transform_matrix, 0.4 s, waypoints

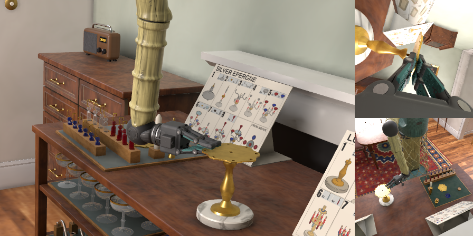R 716 -504 184, 44 -90 2, -1 1 100, 4. Base. Camera -111 -1728 657, 49 83 -26, 87 -49 7
matrix: 0.899 -0.008 0.438 0.716 0.438 0.015 -0.899 -0.504 0.000 1.000 0.017 0.184; gripper: 0.004
base: 0.000 0.000 0.000

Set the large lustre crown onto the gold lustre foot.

matrix: 0.899 -0.012 0.437 0.716 0.437 0.023 -0.899 -0.505 0.000 1.000 0.026 0.181; gripper: 0.000
